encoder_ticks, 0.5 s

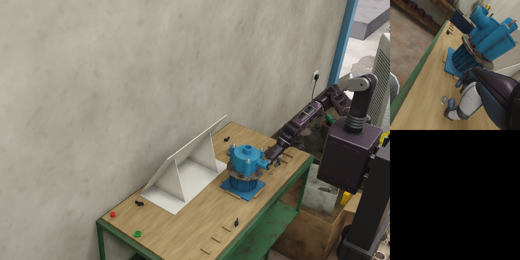R joints 86 58 -120 127 59 -27 11, 364 -94 49, 1 3 -100, 35 94 3, 17, tips 14 18 90, 14 60 91, 5 37 62, -9 34 55, -18 33 50. Torso joints 738. Base. Camera -232 1379 1238, 48 -69 -54, -80 -60 5
3026,2706,686,3495,2720,1737,2170,17,14,18,90,14,60,91,5,37,62,-9,34,55,-18,33,50,738,0,0,2048

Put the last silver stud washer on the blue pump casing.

2952,2686,688,3436,2668,1779,2169,17,14,18,90,14,60,91,5,37,62,-9,34,55,-18,33,50,738,0,0,2048
